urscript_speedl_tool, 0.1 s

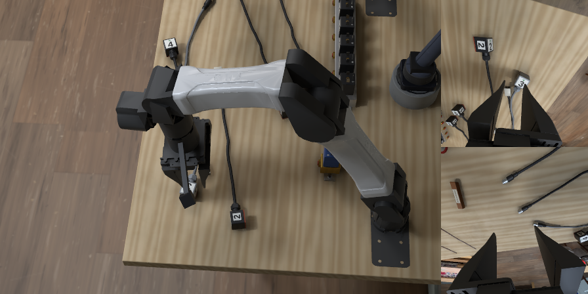R -27 1162 1224, 1 100 0, -7 0 -100, 75. L -106 1215 654, 13 99 4, -99 13 3, 36. Camera 1281, -4 86 52, 100 5 0

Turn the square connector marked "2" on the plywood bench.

speedl(in_tool([0.000, 0.000, 0.000, 0.00, 0.00, 0.00]), a=5) # right
rq_move(0) # right
speedl(in_tool([0.033, -0.136, 0.018, 0.61, -0.01, -0.37]), a=5) # left
rq_move(161) # left
